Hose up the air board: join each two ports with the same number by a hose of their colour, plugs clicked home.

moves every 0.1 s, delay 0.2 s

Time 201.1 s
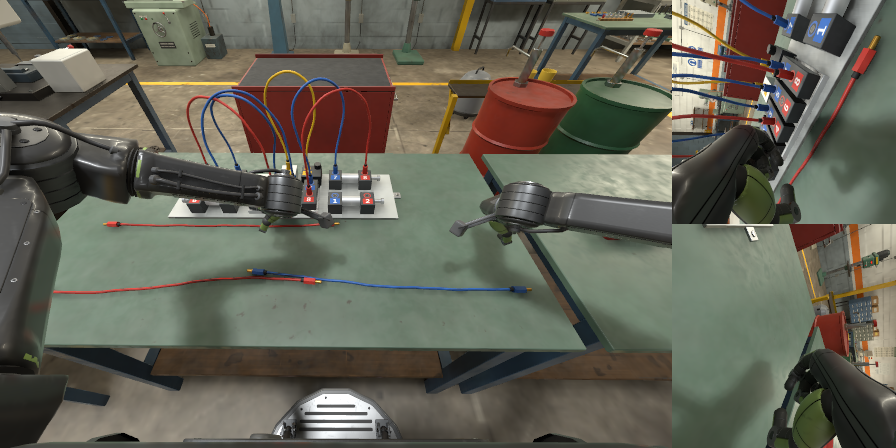C549 R603618345559580493499509600013t517527607i517567608m506544574r491540566l479539559e624545273 L456617354440580499492493401013t517473606i517433607m507457574r491460565l478461559e417541308 E500549

hold
R500499499500500499500
hold
hold
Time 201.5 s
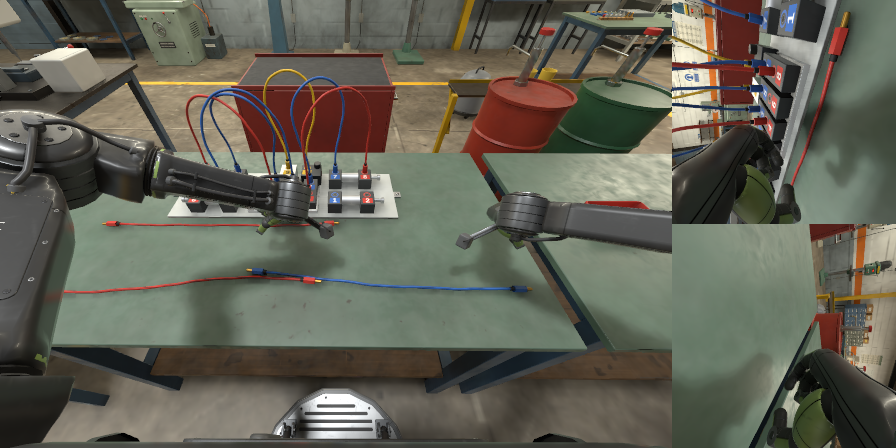C549 R607618345564576493498510599013t517527607i517567608m506544574r491540566l479539559e624545273 L455618353435576499489489401013t517473606i517433607m507457574r491460565l478461559e419541309 E500549

hold
hold
R498499500
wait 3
R499498499 B495501500
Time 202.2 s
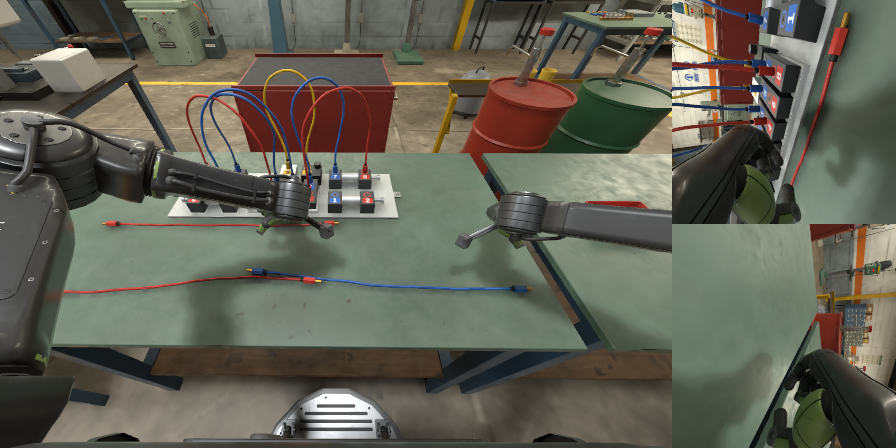C549 R606619345564576493498511599013t517527607i517567608m506544574r491540566l479539559e624545274 L455618353435576499489489401013t517473606i517433607m507457574r491460565l478461559e419541309 E500549

B483502499
B467503499
B455503498
B449504498
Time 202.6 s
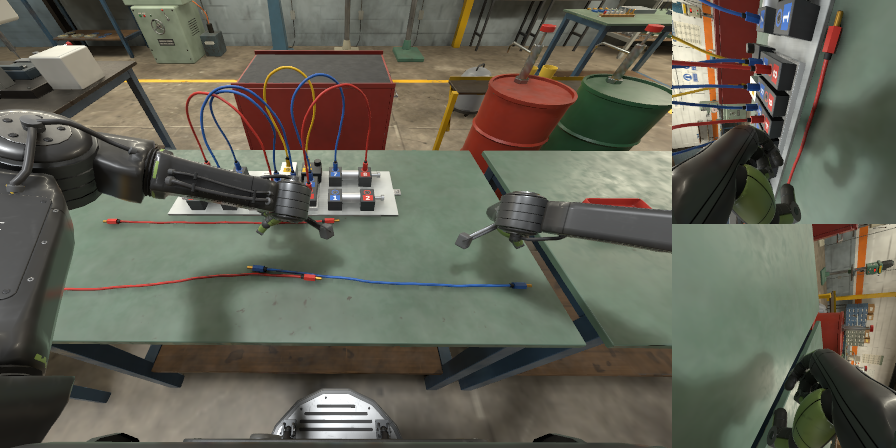C550 R606619344564576493498511599013t517527607i517567608m506544574r491540566l479539560e624545270 L455619352435576498490489401013t517473606i517433607m507457574r491460565l478461559e418541305 E500549

B452504498
B463503498
B479501499
hold
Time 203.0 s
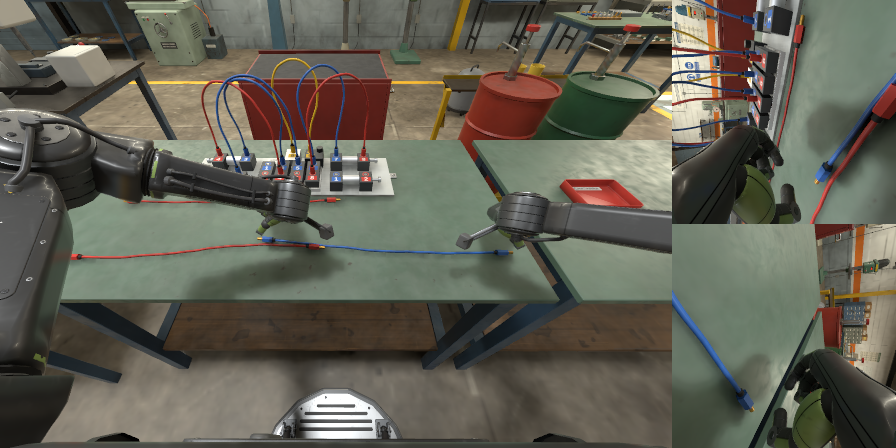C549 R606618346564576494498510600013t517527607i517567608m506544574r491540566l479539559e624545277 L455617355435576499489490401013t517473606i517433607m507457574r491460565l478461559e419542312 E500549

hold
L499501503500500500500
hold
hold
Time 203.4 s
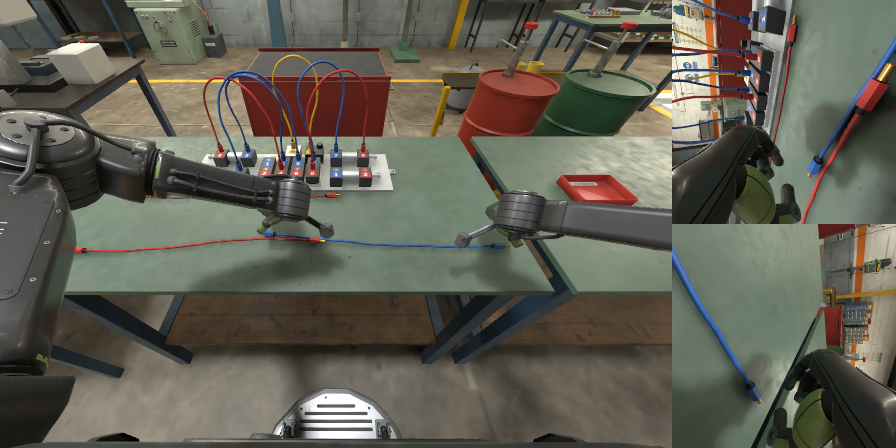C549 R606619345564576493498511599013t517527607i517567608m506544574r491540566l479539559e624545273 L455619353435576499489489401013t517473606i517433607m507457574r491460565l478461559e419541307 E500549

hold
hold
hold
hold
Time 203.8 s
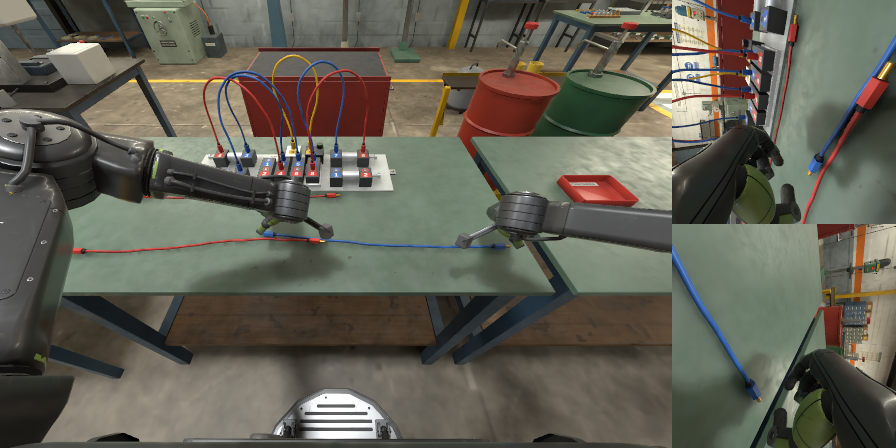C549 R606618345564576493498510599013t517527607i517567608m506544574r491540566l479539559e624545274 L455618354435576499489490401013t517473606i517433607m507457574r491460565l478461559e419541309 E500549

hold
L499508500
L499517501
L498521502
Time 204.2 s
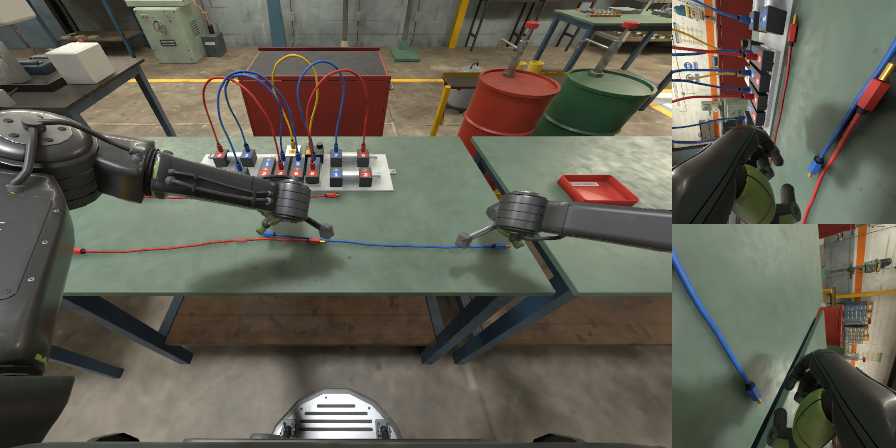C549 R606618345564576493498511599013t517527607i517567608m506544574r491540566l479539559e624545274 L455620354435576499489490401013t517473606i517433607m507457574r491460565l478461559e419542309 E500549

L498520503
L499516501
L500511500
L501505505
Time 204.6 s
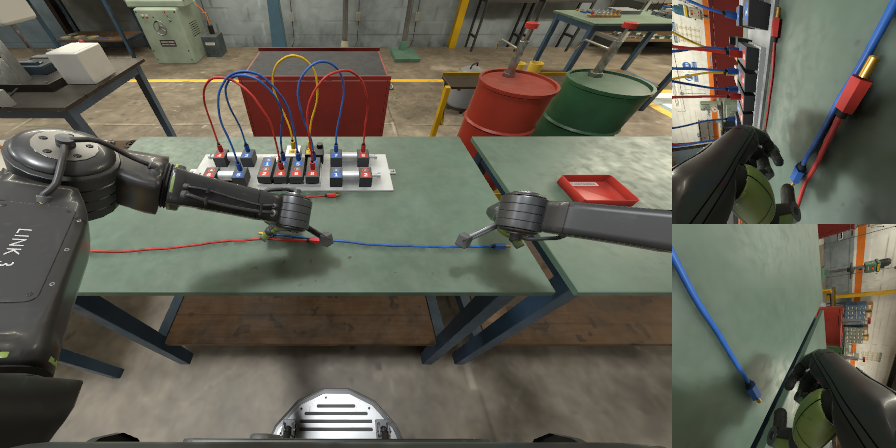C549 R606618345564576493498511599013t517527607i517567608m506544574r491540566l479539559e624545274 L455629355435576499489489401013t517473606i517433607m507457574r491460565l478461559e420548310 E500549

R499501499 L501500512
R499515500500501500500 L501499516e507499502
R499528500500502500500 L500499516
R499525500e495515510 L501500516
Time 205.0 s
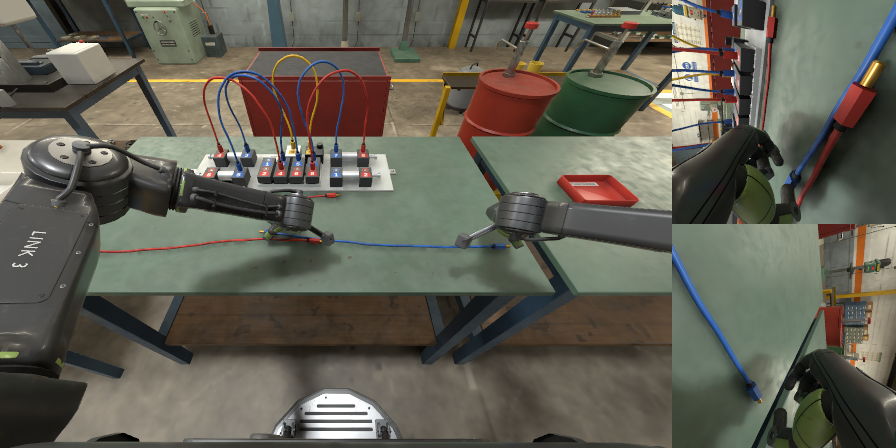C549 R606621346564577493499510599013t517527607i517567608m506544574r491540566l479539559e624546275 L456630360435576499489490401013t517473606i517433607m507457574r491460565l478461559e423549311 E500549

R499515500e499513503 L501501515
R499510499 L500504507
R499508498 L499507497
R499503498 L498503496
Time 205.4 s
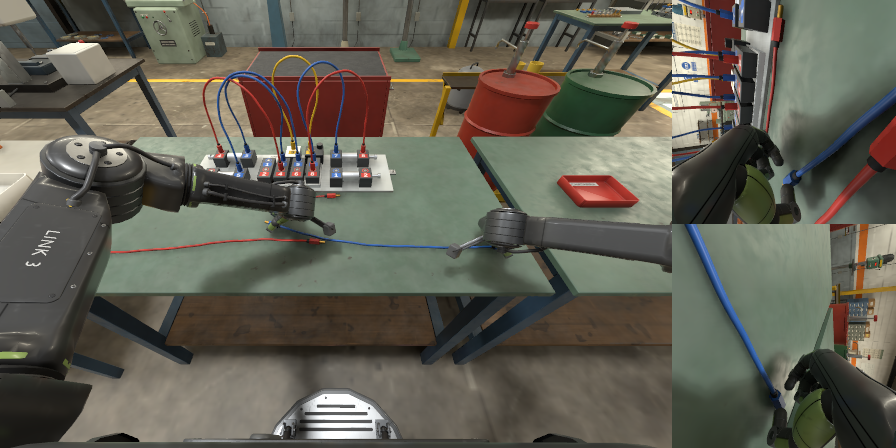C549 R606630345564576492500511599013t517527607i517567608m506544574r491540566l479539559e622551277 L456631365435576499490489401013t517473606i517433607m507457574r491460565l478461559e425551311 E500549

L498501498
hold
Rt500505499i500495500 Lt500495500i500504501
hold
Rt500504500 L499501498i500504501
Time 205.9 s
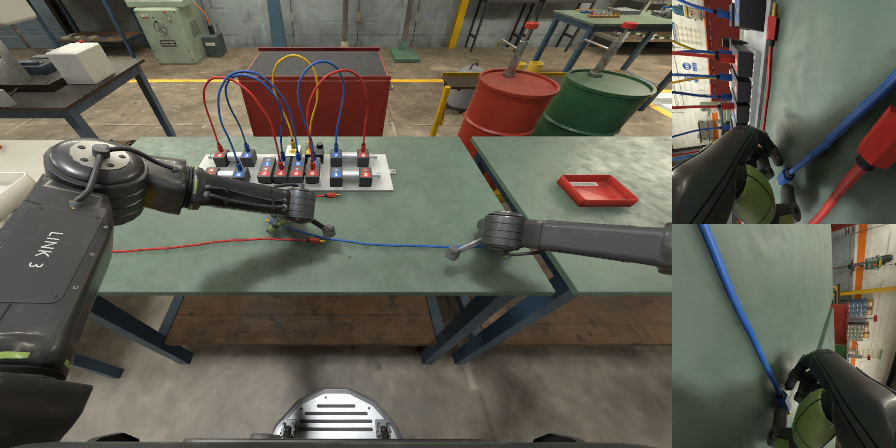C549 R606631346564576493500510600013t517527607i517567608m506544574r491540566l479539559e622552278 L456632365435576499489490401012t517473606i517434607m507457574r491460565l478461559e425551312 E500549

Ri500495500 Lt500498500i500505500
Rt500501500 L499502498499499500500i501505500
Rt500502500i500495500 Lt500498500i501505500
R500502498i500495500 Lt500499498i500503498
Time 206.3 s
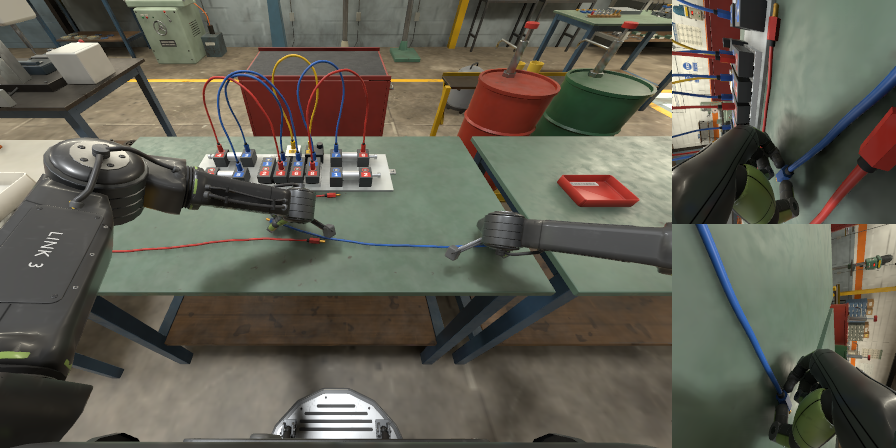C549 R606631346564577493500510600006t517532607i518561608m507544574r491540566l479539559e622552278 L456632365435576499489490401005t517468607i518438608m507457574r491460565l478461559e426551312 E500549

Rt501502499i501497499 Lt501492495i501508495m500500497r499499498l501500498
Rt501508495i501492495m500500498r500500498l500501498 Lt502486492i503513492r500500497
Rt502515492i503487492m500500497r500500497l501500497 Lt502486493i503513493m500500497r500500497l501499497
Rt502516491i503486492m500500497l501500497 Lt502485493i503515493m500500497r500500497
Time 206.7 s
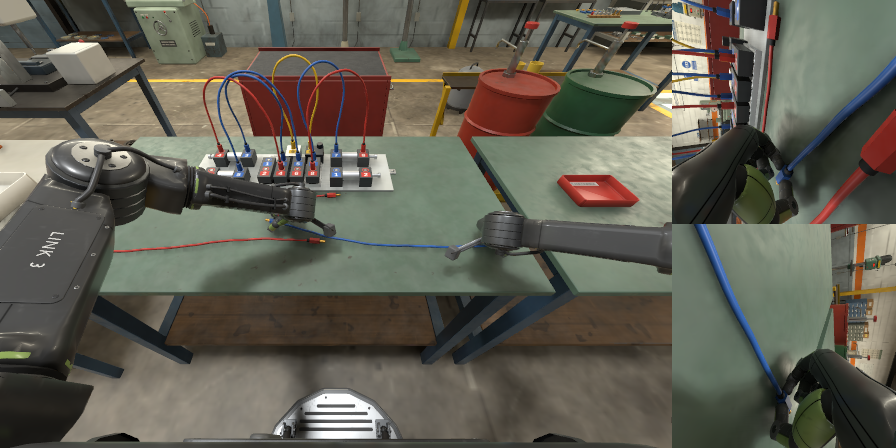C549 R606631346564577493500510600004t517532606i518559607m507544573r491540566l479539559e622552278 L456632365435576499490490401002t518466605i519441606m507457572r490460564l479461558e426552312 E500549

Rt502517491i502485492m500500497r500500497l501500497 Lm500500497r500500497l500500498
Rm500500497r500500497 Lt502485492i500515492m500500497r500500497l500500498
Rm500500497l500500498 Lt502484491m500500497r500500497l500500498
Rm500500497r499500497l500500498
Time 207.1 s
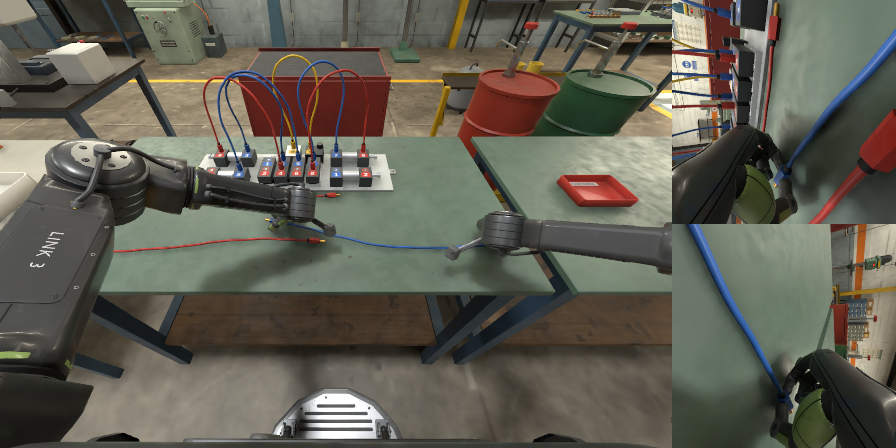C549 R606631346564577493500509600003t518533606i520558607m507544570r491540562l479539556e622552278 L456632365435576499490490401002t518466606i518441607m507457569r490460561l479460555e426552312 E500549

Lt502484490m500500497r500499498l500499498
Rm500500497r500501497l500501498
R498502497t502519488i501483490m500500497r500501498 L499501498t502481488i504517489m500499498l500499498
R497497498500501501500t503521486i502481488 L499494498500500499500t502479487i504519488r499499499
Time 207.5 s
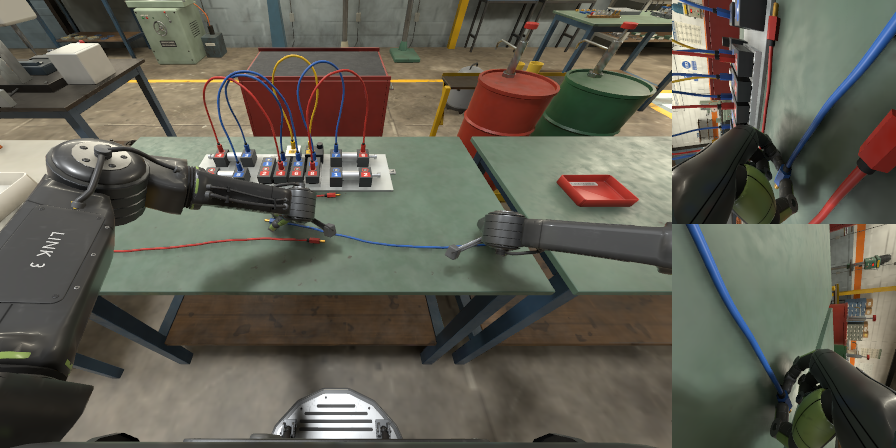C549 R606631347564577493500509600002t518534606i521558607m507544566r490539559l479539553e622552278 L456632365435576499490490401002t518466606i518442607m507457565r490459558l478459553e426552312 E500549

R495489499501502502500t503523485i502480487m500501498r500501499l500501499 L499486498501500497500t503478486i505520487m500499499l500499499
R491477500502504506500t503521487i503481488 L499475497502500493500t502479487i504519488m500499499r500499499
R487470500502505510500t503517490i503484491m500501498r500501498l500501499 L499469494501499489500t501483490i503515491m500499498r500499499l500499499
R484470501501505513500t502513493i502488494m500501498l500501499 L497470493499498486500t500487493i502511494m500499498r500499498e474482489
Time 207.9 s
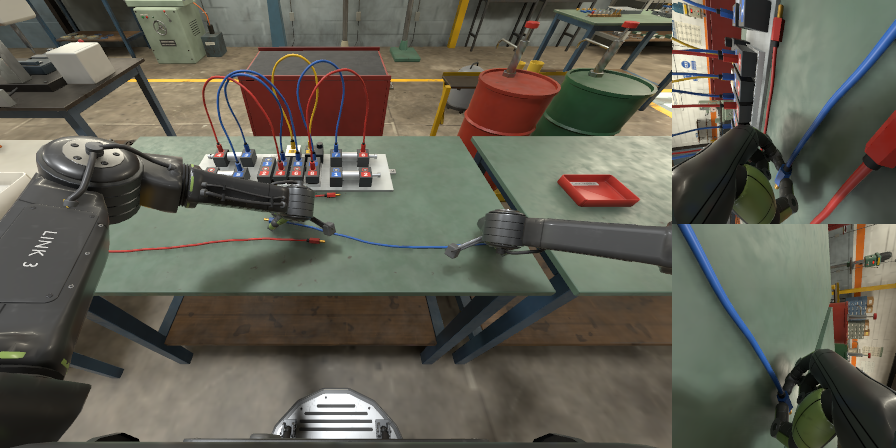C549 R605628346561579492502508600002t518534607i519558608m507544563r490541557l479541552e623550276 L456628364438578499490491401002t519466607i518442608m507456563r490458557l478458551e421548310 E500549

R482475502500504516500t502512493i502490494m500501499r499501499 L495475494497498484500t500489494i501510495r500499499e473484487
R482479502499503518500m500500501r499502500 L495479495496498483500
R483482502498503518500 L495482494496497483500m500500501
R483482502499503518500 L495482494496497482500
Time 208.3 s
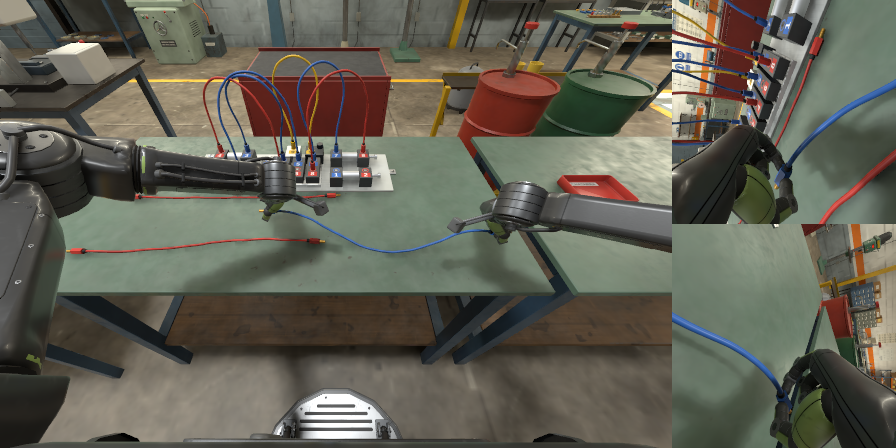C549 R597617347542590490507508599003t518534607i520558608m507546561r490542556l478542551e625547273 L456617362456590496490491401003t518466607i518442608m507454561r490457555l478457550e410542305 E500549

R481482501500503517500 L495482494496497482500
R479482501500504517500 L495483493497496483500
R477483501500505517500 L496484492498494483500
R475484501501505516500 L497485492499492484500
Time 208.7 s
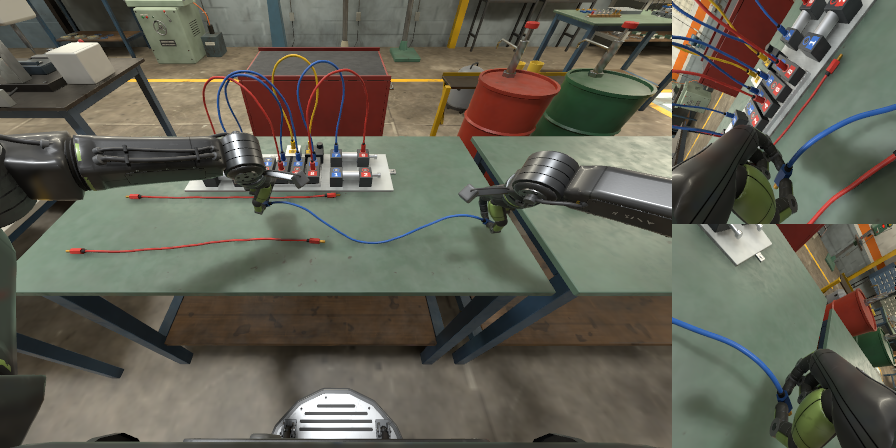C549 R589610348517598487508512599003t518534607i519558608m507545562r490543556l478542551e626545270 L456610360482598489492488401003t518466607i518442608m507454562r490457555l478457550e398541297 E500549

R473485501502505516500 L498486492500492484500
R471486501502506515500 L498487492500491484500
R470487501502507515500e497497504 L498488492500490485500e484501485
R469488501503507514500e498497504 L499488492501490486500
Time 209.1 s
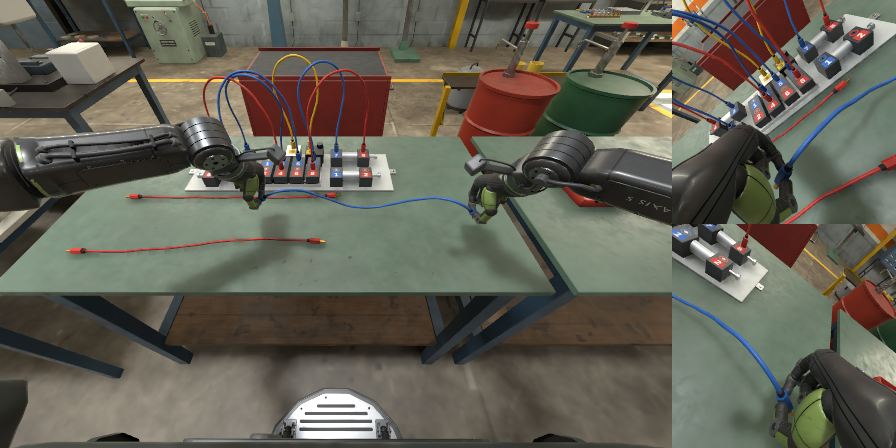C549 R577604349491599488513513598003t519534607i519558608m507545562r490543556l478542551e626545270 L456604357508599488500488401003t518466607i518442608m507454562r490457555l478457550e390543290 E500549

R470489501504507513500e498498504 L500488492503489486500
R471490500506509512500 L502490492504488487500
R472490500507510511500 L502491492505488489500
R472492500507510510500 L503492493507487490500
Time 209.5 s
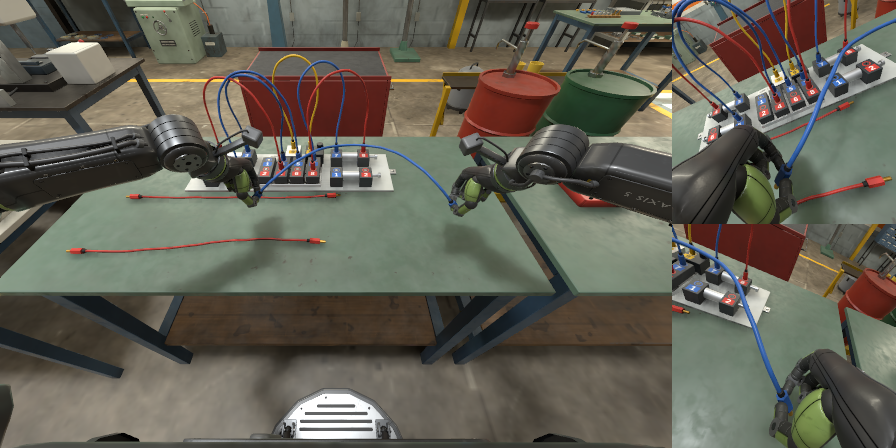C549 R561598350468595497523511597003t519534607i519558608m507545562r490543556l478542551e625544272 L457598353532594495517489402003t518466607i518442608m507454562r490457555l478457550e384544284 E500549

R473494499508511509500 L504494494508486491500
R475495499508511508500 L504495495508486492500
R475494499509511507500 L505494495508487492500
R479495499507510506500 L504495495506489493500
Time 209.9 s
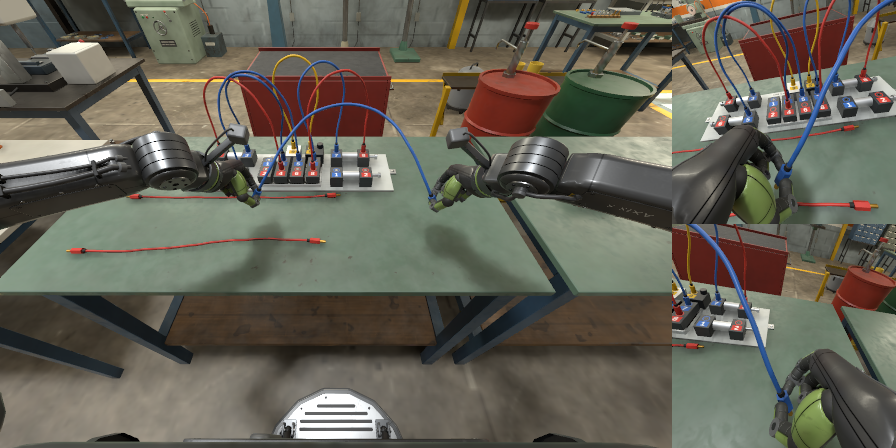C549 R550596350457590511536505593003t519534607i519558608m507545562r490543556l478542551e624546276 L459596352543590511533495406003t518466607i518442608m507454562r490457555l478457550e381547280 E500549

R484496499505507505500 L503496496505492495500
R492497499503504503500 L502497498503495498500
Rt500512494
hold
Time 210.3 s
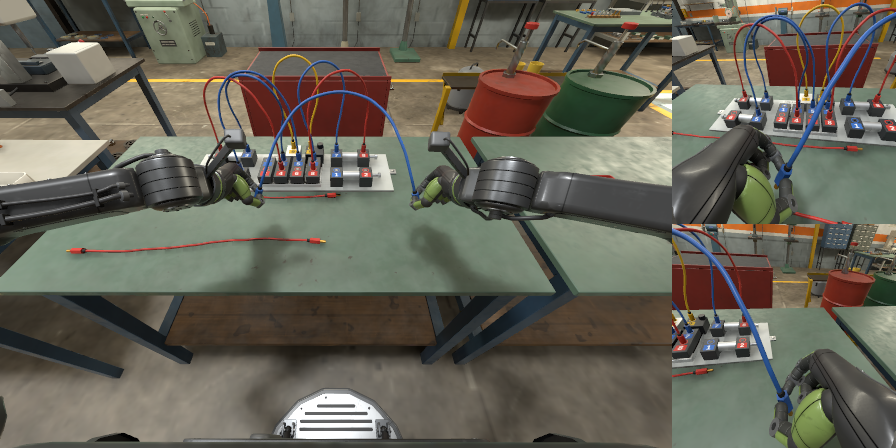C549 R542594351452584526547500588003t519534607i519558608m507545562r490543556l478542551e621547280 L461594351548584525547500412003t518466607i518442608m507454562r490457555l478457550e381549280 E500549

hold
R500499499
hold
R501499499
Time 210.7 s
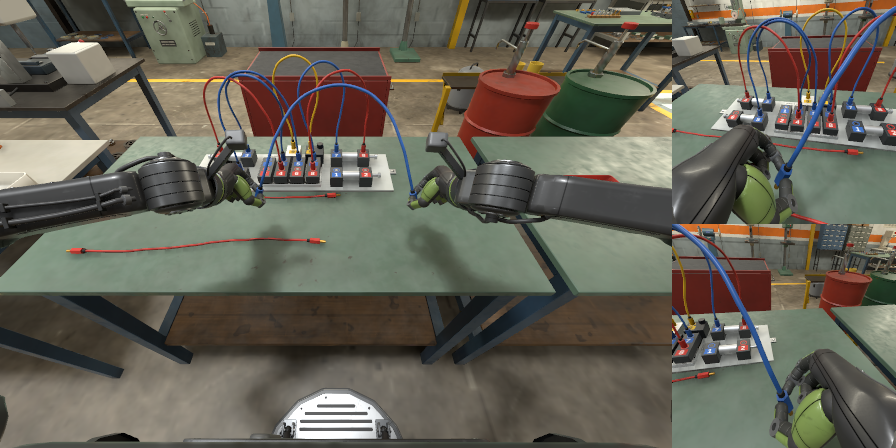C549 R542594351452584526547500588003t518534607i519558608m507545562r490543556l478542551e621547280 L461594351548584526547500412003t518466607i518442608m507454562r490457555l478457550e381549281 E500549

hold
hold
hold
hold
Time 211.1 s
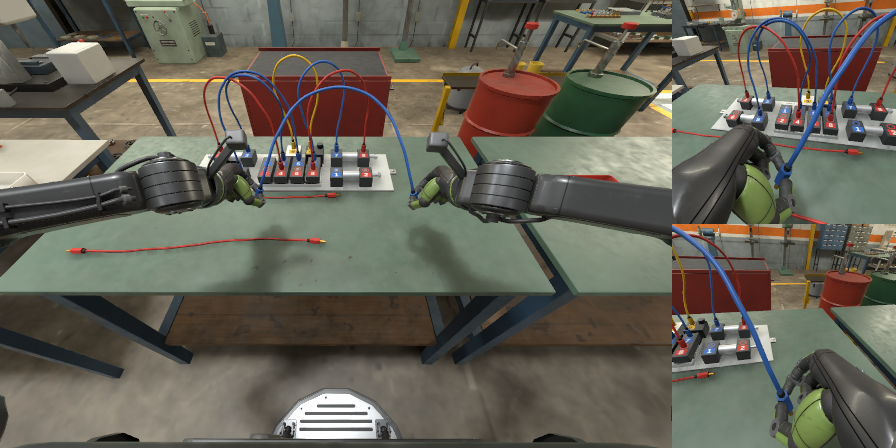C549 R542594351452584526547500588003t518534607i519558608m507545562r490543556l478542551e621547280 L461594351548584525547500412003t518466607i518442608m507454562r490457555l478457550e381549281 E500549

B502504500
B507514500
L498500499 B514528501
L494502501500500499500 B520539501
L492502502 B523545502
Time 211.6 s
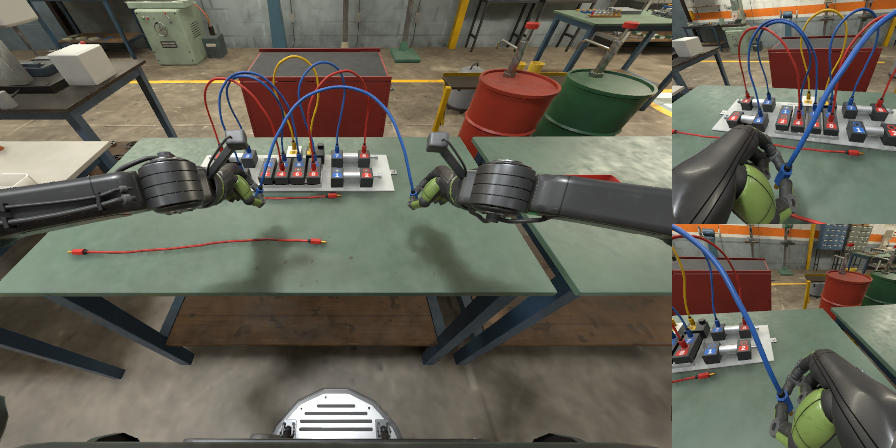C549 R541594352451583526547500588003t518534607i519558608m507545562r490543556l478542551e618547282 L460593352547584526547501412003t518466607i518442608m507454562r490457555l478457550e378549282 E500549

B523546502
B519539501
B514527500
R507499495 B506512500
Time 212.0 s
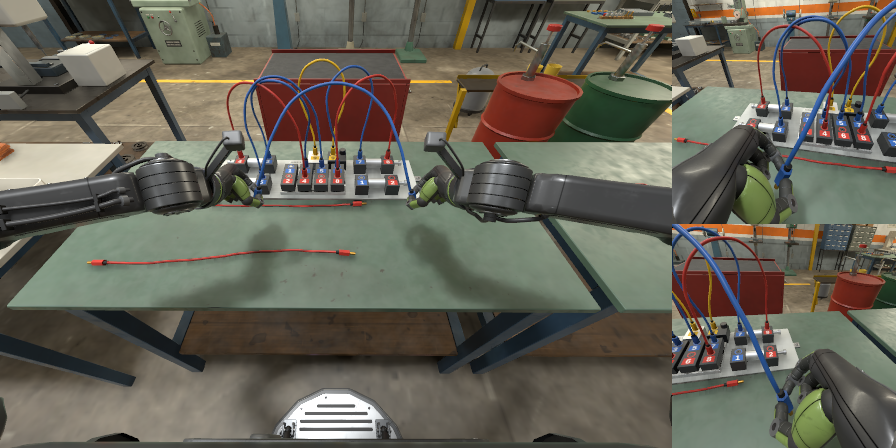C549 R542594351453584525547500588003t518534607i519558608m507545562r490543556l478542551e621547280 L461595351549584525547499412003t518466607i518442608m507454562r490457555l478457550e381549280 E500549

R507499496
hold
hold
hold
